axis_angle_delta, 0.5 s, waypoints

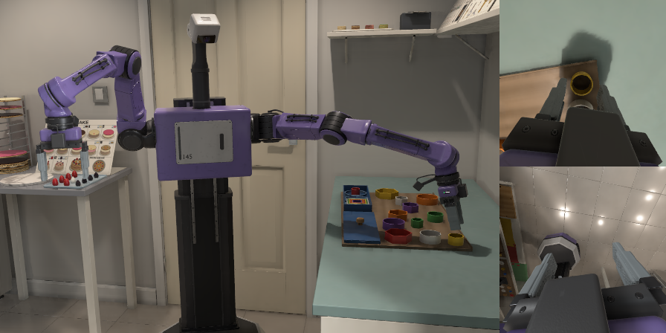R 521 -389 1064, 0 0 -100, 0 -100 0, 94. L 527 726 855, 15 19 -97, 79 -61 0, 52. Camera 1881 -90 1344, -97 14 -20, 14 99 -2

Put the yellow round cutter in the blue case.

right position: 0.0 0.0 0.0
left position: 0.1 0.0 -3.7
